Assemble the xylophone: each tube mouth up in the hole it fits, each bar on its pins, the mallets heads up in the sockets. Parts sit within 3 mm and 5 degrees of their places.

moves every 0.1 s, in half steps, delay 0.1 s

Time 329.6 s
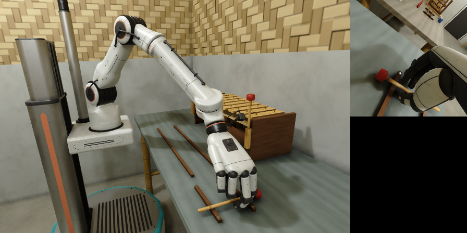C517 R535602373500600500528500404019t522546677i534587678m509586678r486557594l470556584e457475455

hold
hold
Rt500507499i500496500m500496500
hold
Rt500506500i500495500m500495500
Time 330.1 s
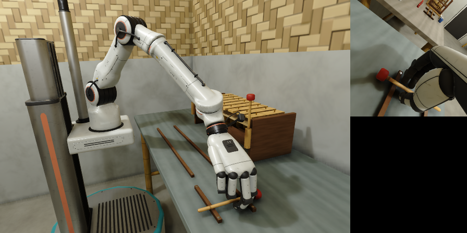C517 R535602373500600500528500404014t522550677i534585678m509584678r486557594l470556584e457475455

Rt499503500i500495500m500495500
Rt499503500i500495500m500495500
Rt500501500i500499500m500499500
Rt501513496i499495498m500495497r500500498l501500499
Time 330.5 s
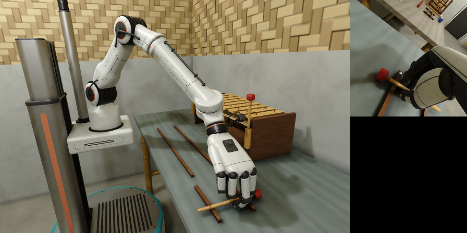C517 R535602373500600500528500404007t521552677i534580678m509580678r486557594l470556584e457475455

R497500501t503526490i498490495m499490494r500500496l501500496
Rt504535485i497485494m499485492r500500496
Rt504533486i497485494r500500496l501501496
Rr500500496l501501496
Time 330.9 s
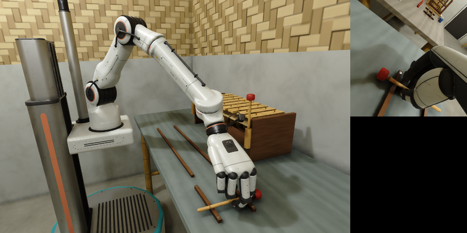C517 R535602373500600500528500404003t522555676i534580677m509579677r486557590l470556581e457475455

Rr500501496
Rr500501496l500501497
Rr499501496l500501497
hold
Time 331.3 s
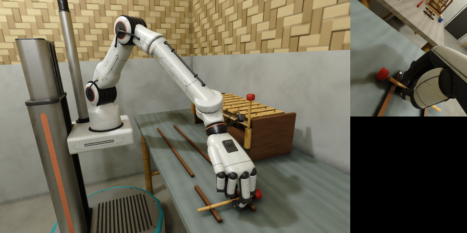C517 R535602373500600500528500404003t522555676i534579677m510579677r486558584l470557576e457475455

R499490502r499501497l500501497
R499476502
R499458502r500502498l500501498
R500448504
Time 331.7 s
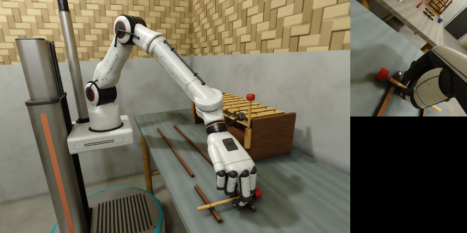C517 R535599373500600500528500404003t522555676i534579677m510579677r486558581l469559573e455473456

R503434508
R508416512r499502499
R509402519500500496500
R510396526502500490500
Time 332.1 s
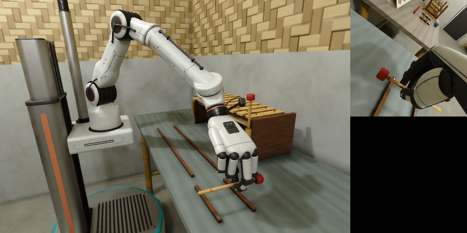C517 R536584374501600499528499404003t522555676i534579677m510579677r486560580l469559572e450467462

R513398534506498487500
R517402545508496486500
R521410557511496481500
R523416567511494476500
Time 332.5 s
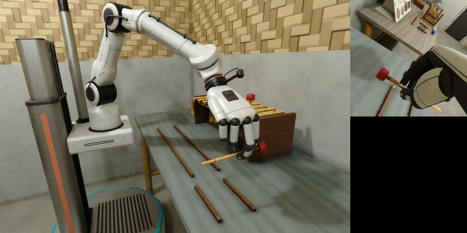C517 R540563383511599503529499404003t522555676i534579677m510579677r485561580l469559572e441459470

R522422573512494473500
R522428578513494471500
R521434581514496469500
R520440583512496468500
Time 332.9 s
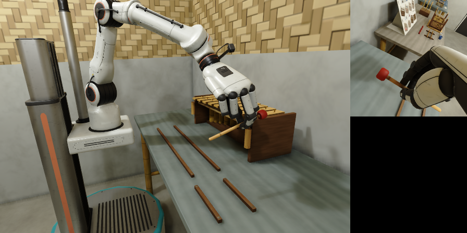C517 R547546399531595511533500406003t522555676i534579677m510579677r485561580l469559572e430453479

R518444587513496466500
R518446589513496466500
R516448592513498466500
R513450595515498465500
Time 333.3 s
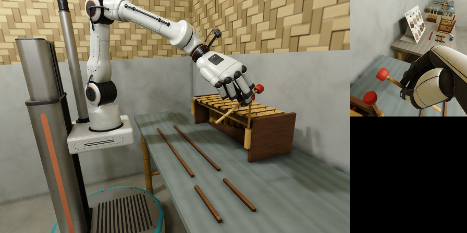C517 R552534418552583518535498406003t522555676i534579677m510579677r485561580l469559572e418450488

R510456596515500465500
R507458597514500464500
R506462599515500467500
R505466598516500470500
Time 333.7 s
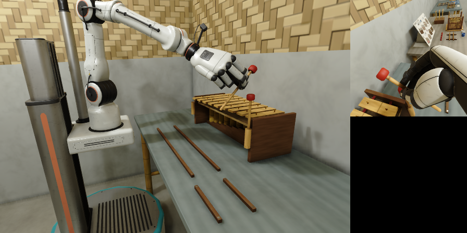C517 R555524438572565525534498406003t522555676i534579677m510579677r485561580l469559572e407449494

R503468602516500470500
R500470605516502470500
R497472610516502470500
R494476611517502471500
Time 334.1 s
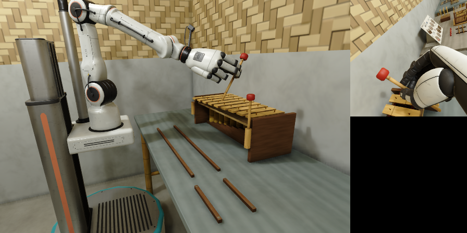C517 R556516458585545529532500405003t522555676i534579677m510579677r485561580l469559572e397449497

R494478613518500469500
R489482613517500472500
R484488611516498479500
R479492611514498482500
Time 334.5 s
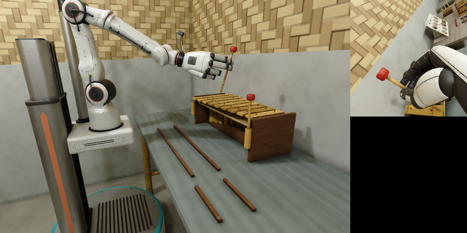C517 R554511482592523530530504405003t522555676i534579677m510579677r485561580l469559572e393450494

R478496608514500484500
R474502609514500484500
R472504608513500486500
R467508608509500489500
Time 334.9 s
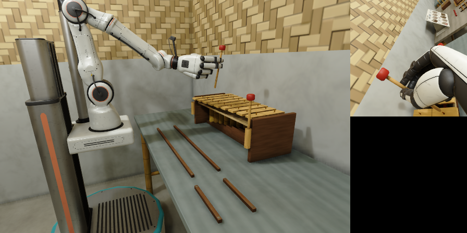C517 R549510505595509530529510405003t522555676i534579677m510579677r485561580l469559572e397449490

R464510606506502492500
R460512605503506493500
R459514607501508494500
R456516605496510494500
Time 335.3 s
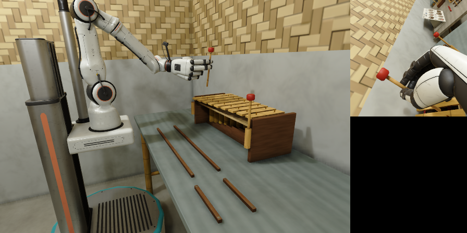C517 R540512527597503524524512404003t522555676i534579677m510579677r485561580l469559572e407449495

R455518602493512495500
R454524600492516494500
R455536596489518495500
R461554583489516495500
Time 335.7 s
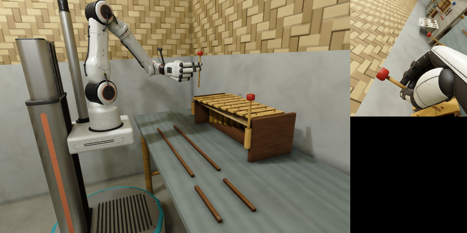C517 R530517548599502512512506401003t522555676i534579677m510579677r485561580l469559572e419452513

R471566566491512496500
R482570540493508495500
R490566522
R497550507499500497500
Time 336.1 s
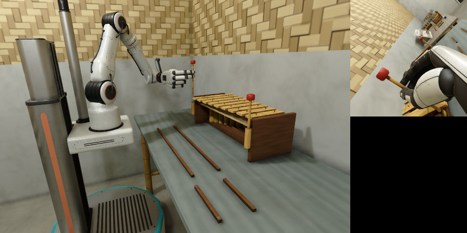C517 R524531560600500502502500400003t522555676i534579677m510579677r485561580l469559572e427460532

R497532503500500500500
R498514499
hold
hold
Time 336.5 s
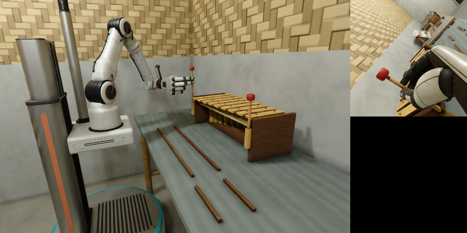C517 R524537561600500502502500400003t522555676i534579677m510579677r485561580l469559572e428462536

hold
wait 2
R500500496
hold
hold
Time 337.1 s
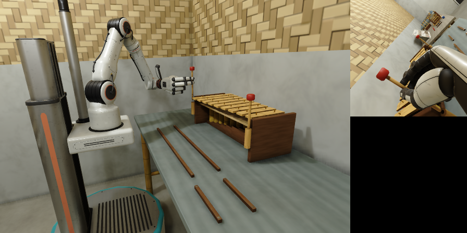C517 R524537561600500502502500400003t522555676i534579677m510579677r485561580l469559572e428462536

R501498498
hold
hold
R501506498498500499500
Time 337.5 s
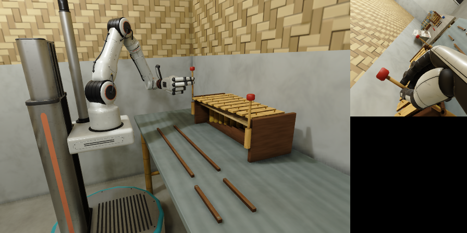C517 R524537561600500502502500400003t522555676i534579677m510579677r485561580l469559572e428462536

R503514497
R503518497498500499500
R501516498
R499514497
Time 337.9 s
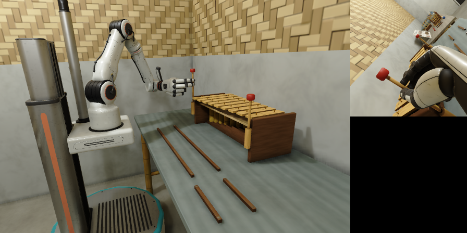C517 R525540561600499502502498400003t522555676i534579677m510579677r485561580l469559572e430464538

R497514497
R499524497
R499536497
R499548497
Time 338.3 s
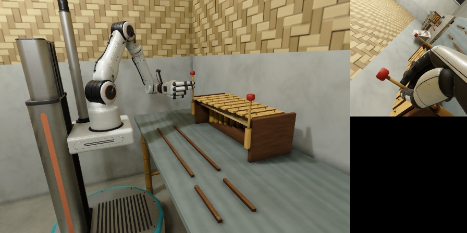C517 R525546561600499502502498400003t522555676i534579677m510579677r485561580l469559572e432467542

R499550497
R499542497
R499530497
R499516497
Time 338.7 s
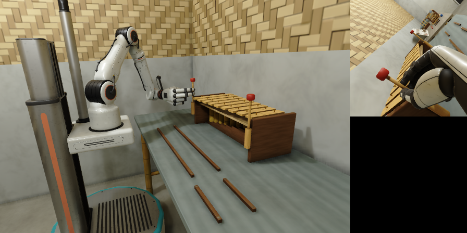C517 R525555560600499502502498400003t522555676i534579677m510579677r485561580l469559572e435472548

hold
hold
R499498497500500500500t503522492i498490496m499491496
Rt501505498i499498499m500498499
Rt500499500i500501500m500501500
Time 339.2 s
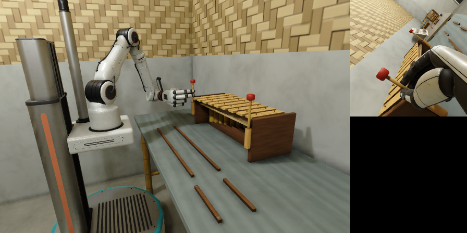C517 R525556560600499502502498400004t522554676i534580677m510580677r485561580l469559572e435473548

Rt500499500i500501500m500501500
Rt500499500i500502500m500502500
Rt500498500i500502500m500502500
Rt500493500i500507500m500507500r500499502l500499502
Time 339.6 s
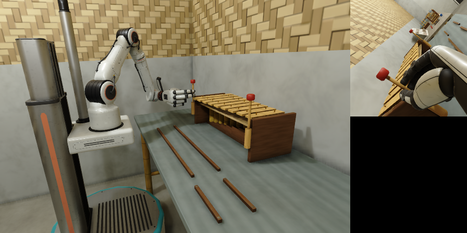C517 R525556560600499502502498400009t522552676i534582678m510582677r485561580l469559572e435473548

Rt500493500r500500505l501496504
Rr500498505l501497507
Rr500497509l501499504
Rm499501500r500498507l501500503
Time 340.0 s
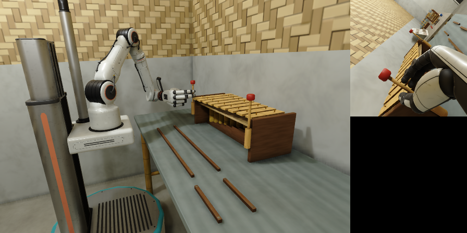C517 R525556560600499502502498400022t522545676i534589678m510588677r485558587l469556578e435473548

Rt499499500r500499507l501500502
Rr500500503l501500502
Rr500500502l501500502
Rl500500502
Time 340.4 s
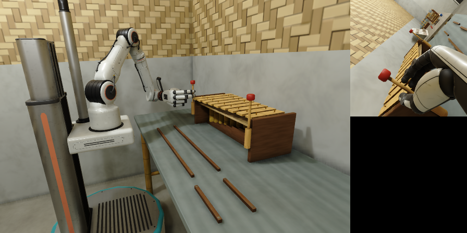C517 R525556560600499502502498400023t521544676i534589678m509589677r486557593l470556581e435473548

R496498498r500500501l500500503
R484498497
R469498497l501500502
R453500497
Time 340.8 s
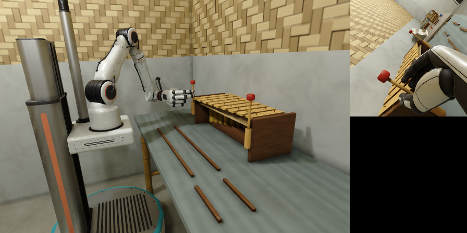C517 R521556560600499502502498400023t521544676i534589678m509589677r486557594l469556584e433472548

R444500497
R440498493
R439496489t500495500i500505500m500505500
R439498484t500489500i500510500m500510500
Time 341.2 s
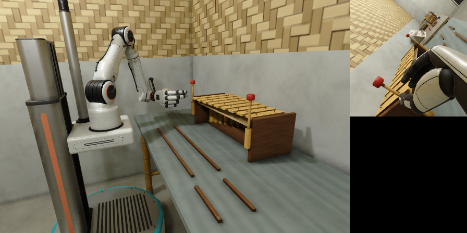C517 R508556559600500502502498400026t521543676i534590678m509590677r486557594l470555584e427470548

R445498482t500485500i500515500m500515500
R458498486t500483500i500517500m500516500
R474498490t500487500i500513500m500513500
R490498493
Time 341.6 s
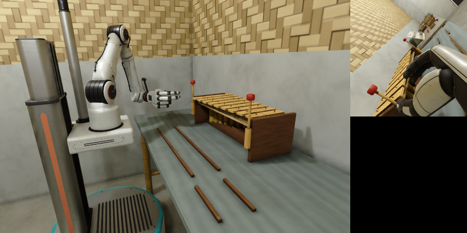C517 R499556557600500502502498400064t521524676i534609678m509609677r486557594l470555584e422468548

hold
hold
hold
hold
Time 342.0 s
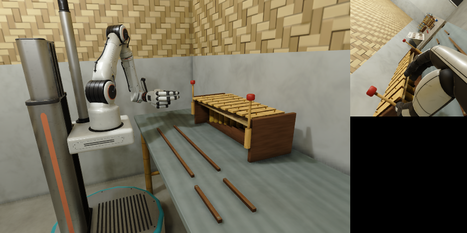C517 R499556557600499502502498400069t521521676i534612678m509612677r486557594l470555584e422468548

hold
hold
hold
hold
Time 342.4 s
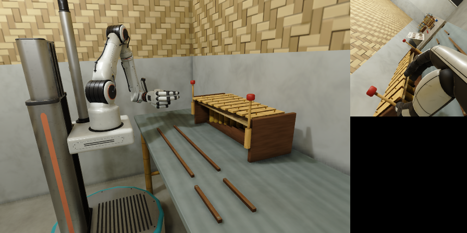C517 R499556557600499502502498400069t521521676i534612678m509612677r486557594l470555584e422468548

hold
hold
hold
hold
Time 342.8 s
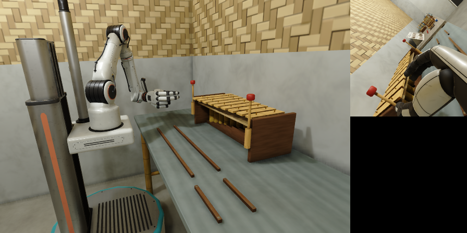C517 R499556557600499502502498400069t521521676i534612678m509612677r486557594l470555584e422468548

done
